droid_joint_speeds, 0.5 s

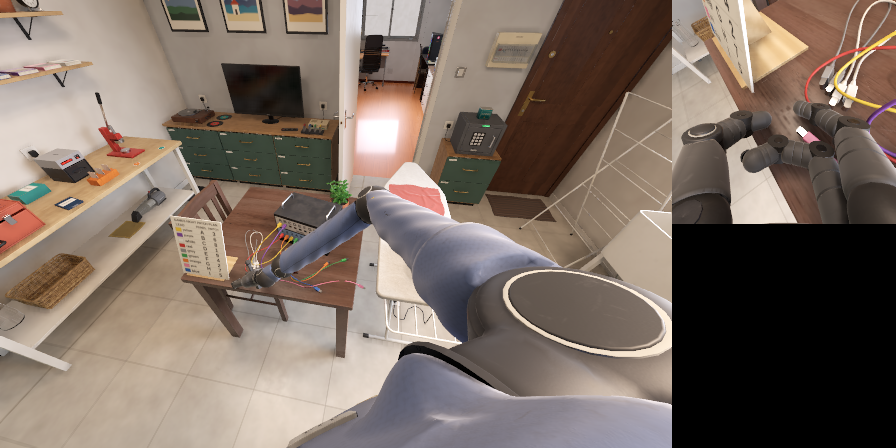R joints 65 26 -117 80 2 -34 -155, 901 -27 768, 69 29 -67, 19 -96 -21, 3, tips 0 -28 169, 15 21 179, -15 -26 118. Torso joints 918. Base. Camera 128 -50 1738, 61 -39 -69, -54 -84 0

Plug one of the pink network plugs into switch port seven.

[0.03, 0.02, 0.01, 0.05, -0.04, -0.02, 0.01, 0.98, 0.000, 0.000, 0.000, 0.000, -0.003, -0.001, 0.000, 0.001, 0.003, 0.000, 0.000, 0.000, 0.000]
